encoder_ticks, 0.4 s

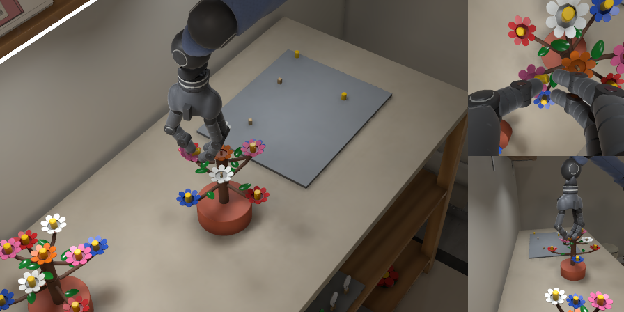R joints 122 5 -119 81 -69 34 -18, 837 92 230, 2 0 -100, -100 -6 -2, 11, tips 0 -16 175, 15 18 178, -15 17 178. Torso joints 551. Base. Camera 306 1153 1390, 27 -65 -71, -93 -36 -3
3431,2101,694,2972,1266,2432,1840,11,0,-16,175,15,18,178,-15,17,178,551,0,0,2048

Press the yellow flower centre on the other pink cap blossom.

3428,2098,692,2966,1263,2440,1836,20,0,-26,180,15,18,178,-15,17,178,550,0,0,2048
